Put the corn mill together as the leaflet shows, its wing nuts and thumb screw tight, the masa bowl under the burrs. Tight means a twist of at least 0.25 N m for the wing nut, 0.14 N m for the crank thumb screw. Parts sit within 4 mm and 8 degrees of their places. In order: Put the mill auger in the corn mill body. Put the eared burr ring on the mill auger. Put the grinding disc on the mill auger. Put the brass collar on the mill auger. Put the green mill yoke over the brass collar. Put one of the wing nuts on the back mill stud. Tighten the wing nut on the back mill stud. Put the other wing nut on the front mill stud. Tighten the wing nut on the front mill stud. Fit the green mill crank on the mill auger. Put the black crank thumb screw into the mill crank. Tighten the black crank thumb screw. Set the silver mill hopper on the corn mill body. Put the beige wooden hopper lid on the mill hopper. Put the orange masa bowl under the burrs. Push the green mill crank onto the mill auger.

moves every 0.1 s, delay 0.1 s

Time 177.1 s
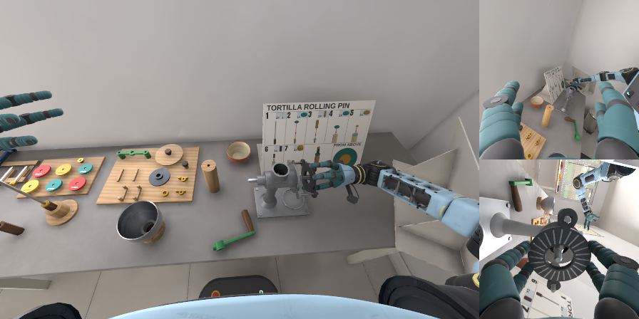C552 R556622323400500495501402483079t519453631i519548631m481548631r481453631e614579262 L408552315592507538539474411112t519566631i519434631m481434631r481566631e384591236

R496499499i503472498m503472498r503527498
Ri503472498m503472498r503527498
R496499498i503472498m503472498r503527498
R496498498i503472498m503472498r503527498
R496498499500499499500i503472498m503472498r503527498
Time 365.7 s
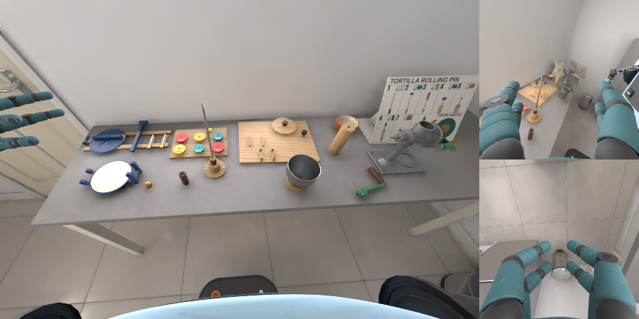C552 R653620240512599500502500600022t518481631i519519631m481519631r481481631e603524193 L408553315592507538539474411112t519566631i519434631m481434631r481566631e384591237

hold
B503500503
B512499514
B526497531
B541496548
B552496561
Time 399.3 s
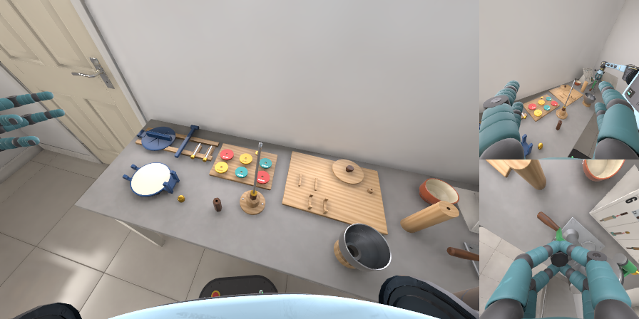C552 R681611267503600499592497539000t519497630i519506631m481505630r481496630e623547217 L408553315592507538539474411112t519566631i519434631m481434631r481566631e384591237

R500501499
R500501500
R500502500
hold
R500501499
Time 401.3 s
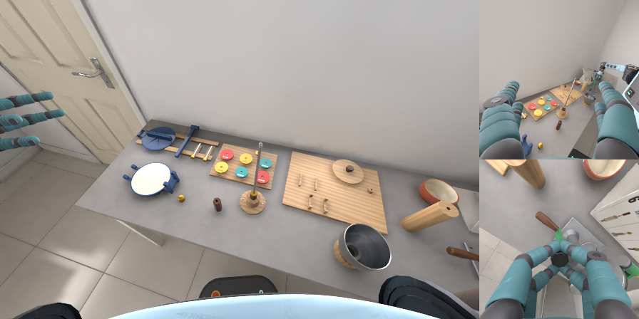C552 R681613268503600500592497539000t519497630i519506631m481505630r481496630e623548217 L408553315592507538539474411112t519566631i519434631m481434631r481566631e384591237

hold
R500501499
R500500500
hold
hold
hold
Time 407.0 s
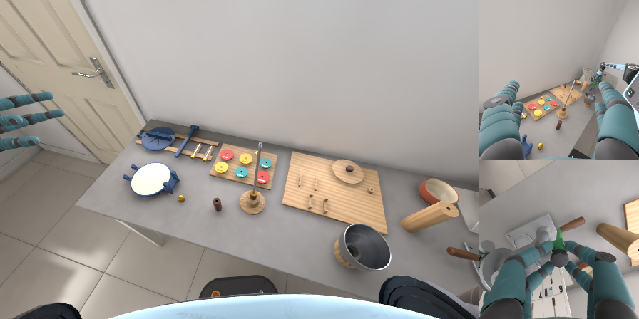C552 R681614268503600500419503558016t518484631i519516631m481516631r481485631e623544218 L408553315592507538539474411112t519566631i519434631m481434631r481566631e384591237

R499499499498427500500e500504498
R499499499497427500500
R499499499497427500500
R500500499497426500500
R500500499498426500500e500502499
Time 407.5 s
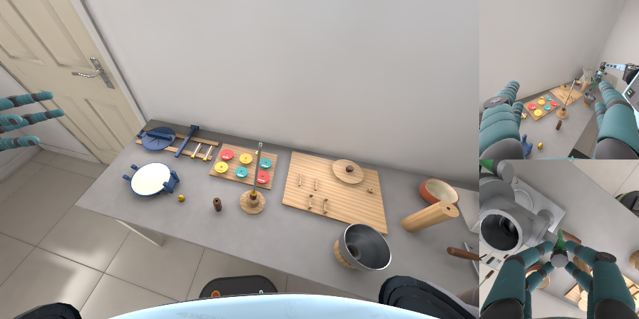C552 R681613267503600499407503463016t518484631i519516631m481516631r481485631e623545218 L408553315592507538539474411112t519566631i519434631m481434631r481566631e384591237

R500500499498427500500
R499499499498427500500
R499499499498427500500e500504498
R499499499497426501500
R500499499497426501500
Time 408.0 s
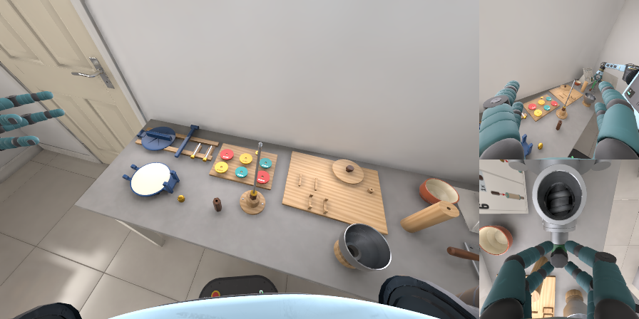C552 R681613267503600500481500402016t518484631i519516631m481516631r481485631e623545218 L408553315592507538539474411112t519566631i519434631m481434631r481566631e384591237

R500499499497426500500
R500499499498427500500e500504498
R499499499498427500500
R499500499498427501500
R500500499498426501500
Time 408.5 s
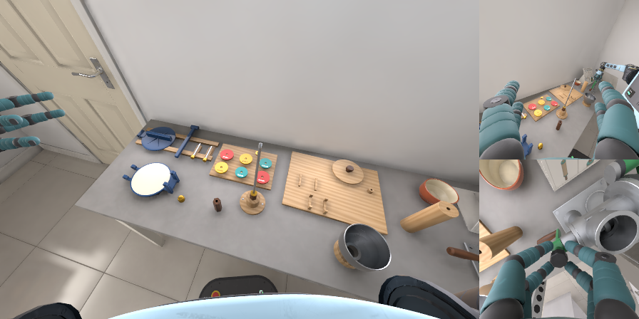C552 R681614267503600499573497431016t518484631i519516631m481516631r481485631e623547217 L408553315592507538539474411112t519566631i519434631m481434631r481566631e384591237

R500500499498426501500e500503500
R500499500498426500500
R499499499498427500500
R499499499498431500500
R499499499498449500500
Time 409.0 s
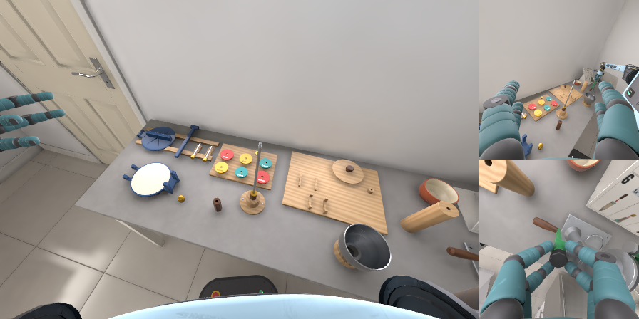C552 R681614267503600500597497525016t518484631i519516631m481516631r481485631e623547217 L408553315592507538539474411112t519566631i519434631m481434631r481566631e384591237

hold
R500500499499488500500
R500500499
hold
hold
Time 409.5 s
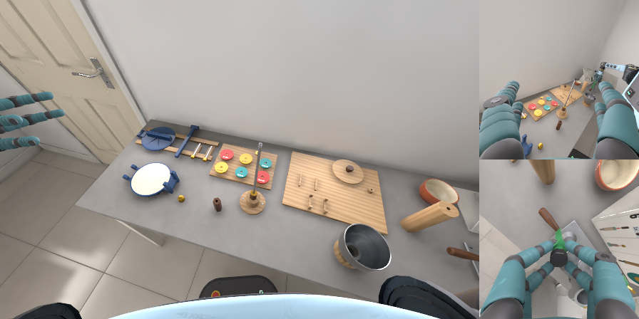C552 R681614267503600499582498557016t518484631i519516631m481516631r481485631e623547217 L408553315592507538539474411112t519566631i519434631m481434631r481566631e384591237

hold
R499499499500502500500t500505500i500496500m500495500r500504500
R499499499501505500500
R499499499501514500500t500505500i500496500r500504500e500505498
R500500499501526500500t500505500i500496500m500495500r500504500
R500500500502543500500t500505500i500496500m500495500r500504500
R500500500502557500500t501500500i500496500m500495500r500504500
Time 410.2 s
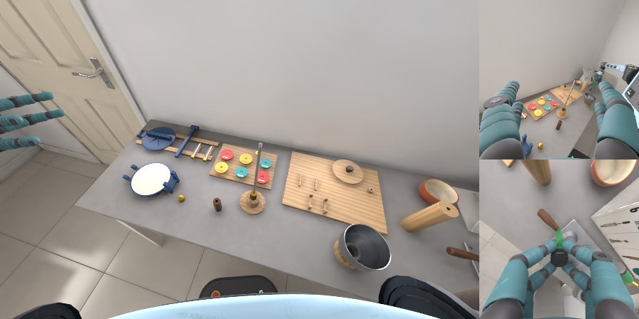C552 R681614267503600499589497546006t518490631i519512631m481511631r481489631e623548217 L408553315592507538539474411112t519566631i519434631m481434631r481566631e384591237

R500499499502567500500i500496500m500495500r500505500
R499499499502571499500i500496501r500499501e500498500
R499499499502573499500i500496501m500500499
R499500500503573499500t499511495i500487493m500485492r500513493
R499500500503573499500t499520490i500475483m500472482r500527483e500501499
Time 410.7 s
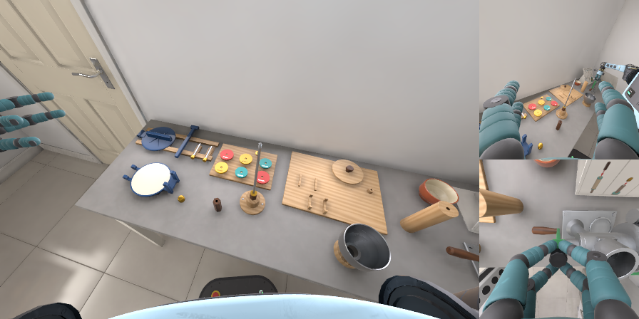C552 R681614267503600499593497463001t519490631i519506632m481507632r481492631e623547218 L408553315592507538539474411112t519566631i519434631m481434631r481566631e384591237

R500500500503573499500t500525485i500468474m500464473r500536473
R500499499503574500500m500466474r500534474
R500499499502574500500
R500499499502574500500r500533475
R499499500502573499500e500499500
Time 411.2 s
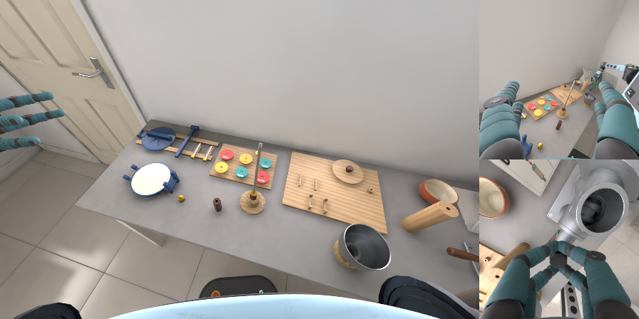C552 R681614267503600500519499402000t519494629i519504630m481504630r481495630e623547218 L408553315592507538539474411112t519566631i519434631m481434631r481566631e384591237

R500499499502573499500
R500499500503574499500
R500499499503574499500
R500499499503574499500e500498500
R499499499502573500500
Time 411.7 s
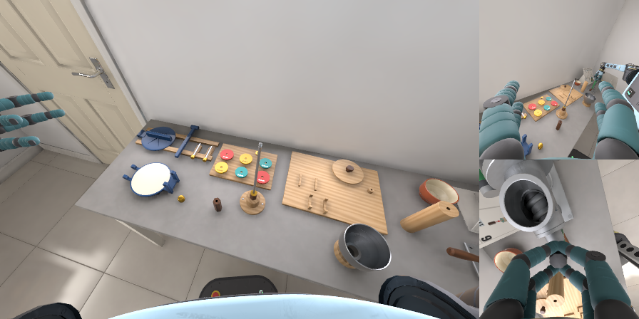C552 R681614267503600500428502431000t519494629i519504630m481504630r481495630e623545218 L408553315592507538539474411112t519566631i519434631m481434631r481566631e384591237

R499499499502573500500
R500499499502574500500e500500501
R500499499503574500500
R500499499503574499500
R500499499503573499500
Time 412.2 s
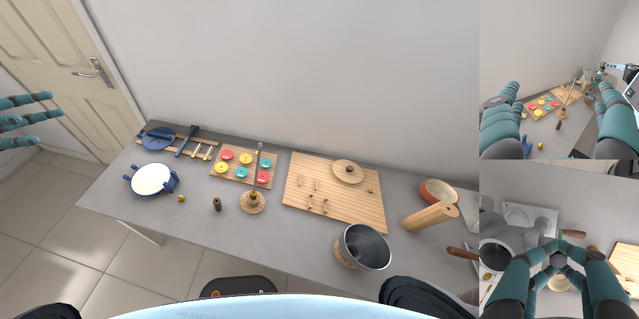C552 R681614267503600499403503524000t519494629i519504630m481504630r481495630e623545218 L408553315592507538539474411112t519566631i519434631m481434631r481566631e384591237

R499499499502573500500e500499501
R499499499503574500500
R500499500503574500500
R500499499503574500500i500469476
R500499499502573500500e499498501
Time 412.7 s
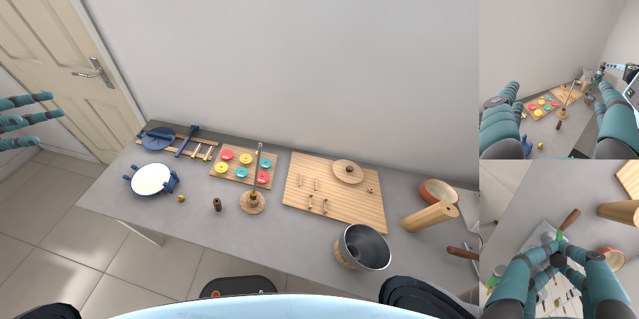C552 R681614267503600500468501595000t519494629i519504630m481504630r481495630e623544218 L408553315592507538539474411112t519566631i519434631m481434631r481566631e384591237

R499499499502570499500
R499499499502551499500
R499499499501530499500
hold
Rt499517491i500475483m500473482r500527482
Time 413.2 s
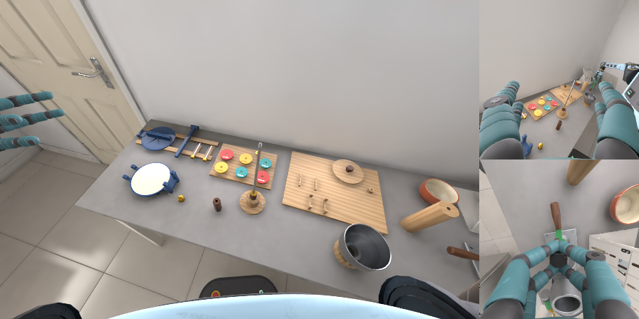C552 R681614267503600499548499588000t519494629i519504630m481504630r481495630e623543219 L408553315592507538539474411112t519566631i519434631m481434631r481566631e384591237

Rt499515492i500478485m500475484r500525484
hold
R499499499500499500500t500513493i500480487m500478486r500522486
R499499499500497500500t500504497i500492494m500490494r500510494
R499499499500491500500t500494501i500506500m500505500r500495500
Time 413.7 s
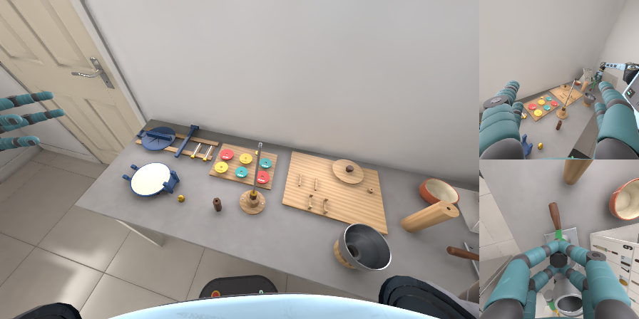C552 R681614267503600499551499586000t519494629i519504630m481505630r481495630e623543219 L408553315592507538539474411112t519566631i519434631m481434631r481566631e384591237

R499499499500481500500t500491502i500511502m500510501r500490501
R499499499499466500500i500511502m500510501
R500499499498450500500i500510502m500509501r500492501
R500499499498437500500i500505500r500497500e501505499
R500499499498430501500i500501500m500501500r500499500
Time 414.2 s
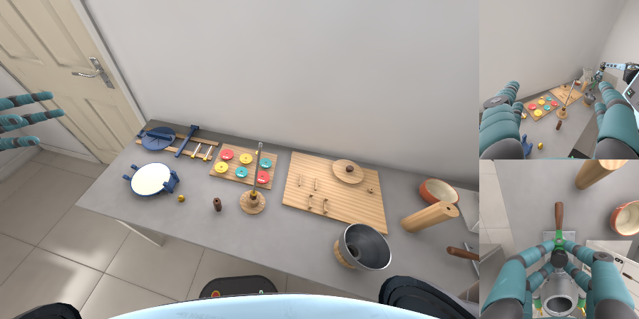C552 R681614267503600500522500598013t519485631i519515631m481515631r481485631e623543219 L408553315592507538539474411112t519566631i519434631m481434631r481566631e384591237

R499499499498428501500
R500499499497427500500i500499500
R500500499497427500500e500503500
R500499500498426500500
R499500500498426500500
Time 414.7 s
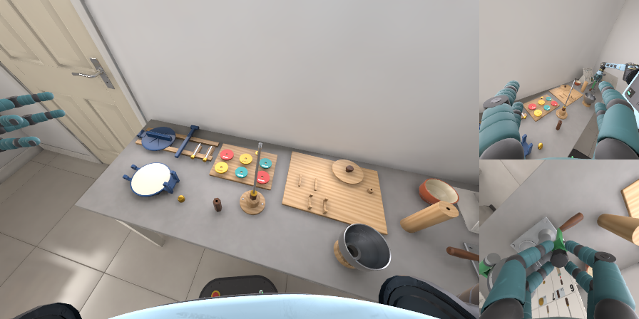C552 R681614267503600499432503573015t519485631i519516631m481516631r481484631e623544218 L408553315592507538539474411112t519566631i519434631m481434631r481566631e384591237

R499499499498426500500e500503498
R499499499497427500500
R499499499497427500500
R500500499497427500500e500505499
R500500499498426500500
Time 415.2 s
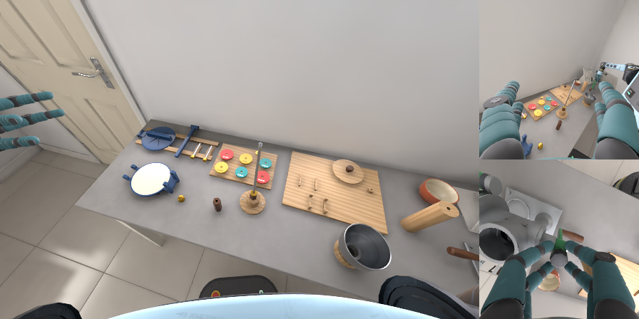C552 R681614267503600499402503482015t519485631i519516631m481516631r481484631e623545218 L408553315592507538539474411112t519566631i519434631m481434631r481566631e384591237

R500500499498426501500
R500499499498426500500
R499499499498427500500
R499499499498427500500e500504498
R499499499498427500500
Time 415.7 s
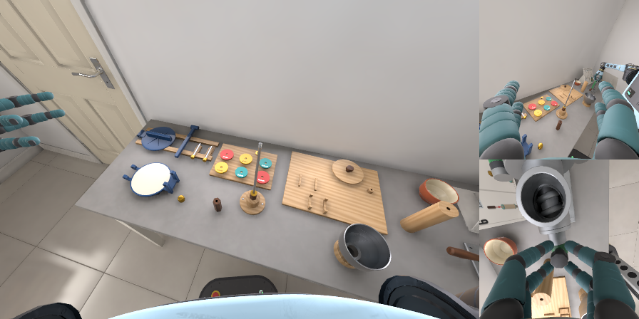C552 R681614267503600500463501407015t519485631i519516631m481516631r481484631e623546218 L408553315592507538539474411112t519566631i519434631m481434631r481566631e384591237

R500499500498426500500
R500500499497426500500
R499500499497426500500e500503499
R499499499497427501500
R499499499498427501500
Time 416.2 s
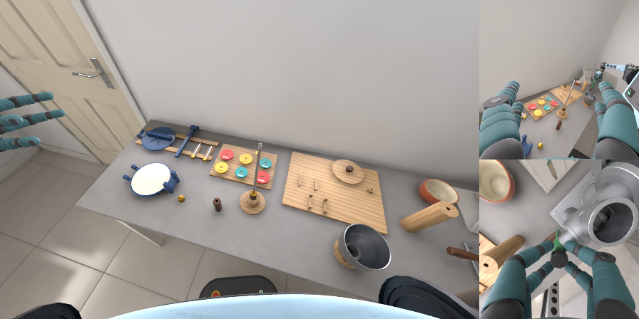C552 R681614267504600499558497419015t519485631i519516631m481516631r481484631e623547218 L408553315592507538539474411112t519566631i519434631m481434631r481566631e384591237

R500499499498427501500
R500499499498427500500e500502499
R500499499498426500500
R499499499498426500500
R499500499498438500500
